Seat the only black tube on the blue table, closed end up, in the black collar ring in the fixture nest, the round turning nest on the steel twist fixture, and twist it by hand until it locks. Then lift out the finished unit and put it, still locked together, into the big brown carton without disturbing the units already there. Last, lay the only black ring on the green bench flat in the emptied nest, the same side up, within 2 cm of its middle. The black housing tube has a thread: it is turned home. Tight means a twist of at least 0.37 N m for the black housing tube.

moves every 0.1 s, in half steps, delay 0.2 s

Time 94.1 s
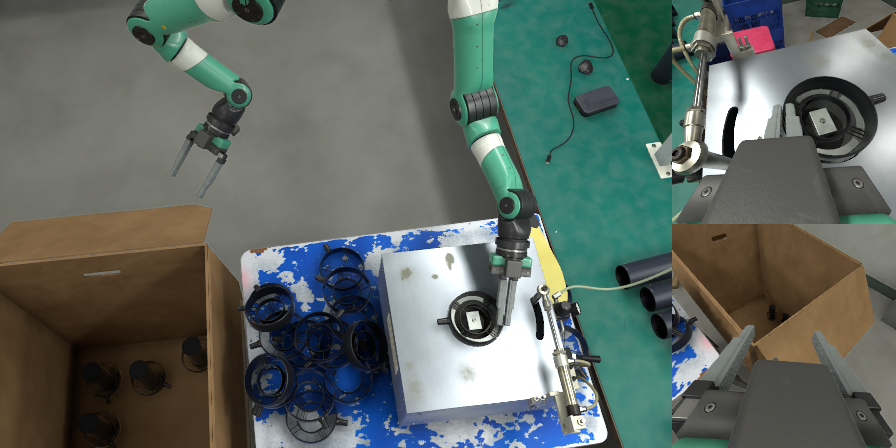C564 R411833438448558437423500564080e406754492 L588829352492557418400500510005e574782459

L500504507500492500500
L501504509501492502500
L497506507
L495506503
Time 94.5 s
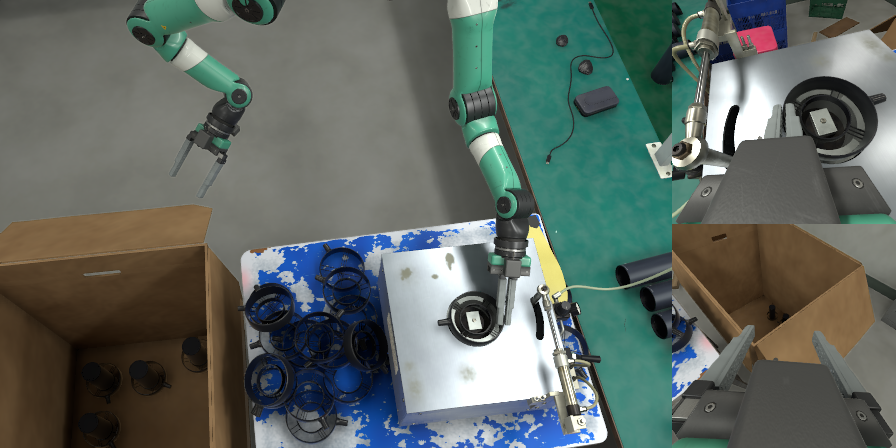C564 R411833438448558437423500564080e406754492 L588829352495557418400500506005e574782460

L494506499502502499500
L495504496500506500500
L496506493500510500500
L500506493501512502500
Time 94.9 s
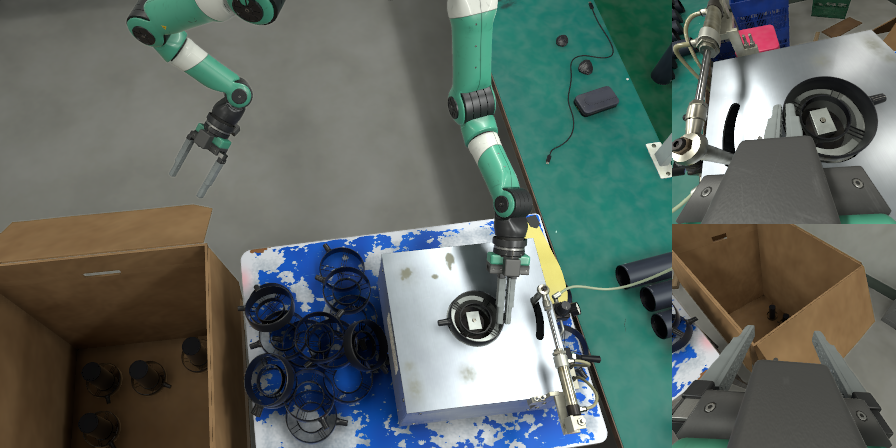C564 R411833439448558437423500564080e406754492 L588829352495557418400500506005e573782460

L500506496501512502500
L499506498500512500500
L496506500
L496506500
